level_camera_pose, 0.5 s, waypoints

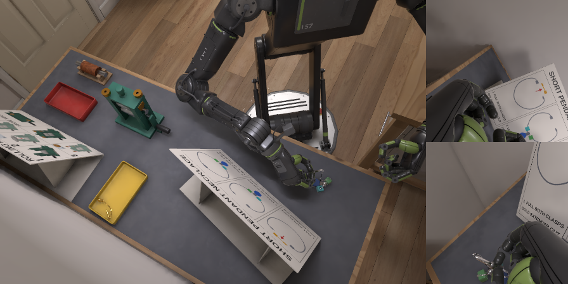R 186 943 317, 79 60 9, 0 15 -99, 0, tips 15 37 106, 19 54 109, 7 45 63, -10 43 56, -22 42 51. L 323 820 299, -100 6 -2, -4 -42 91, 7, tips 18 -31 106, 18 -63 108, 7 -43 74, -10 -40 66, -21 -39 59. Base. Camera 1871, -11 90 42, 99 12 0
R547736329579560509500515401000t500500500i500500500m500500500r500500500l500500500 L581705325400506498496458591007t500500500i500500500m500500500r500500500l500500500 B500500500

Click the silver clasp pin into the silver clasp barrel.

R537741331537593508514503401000t505521486i505479483l501499501 Lr500499500l501500500
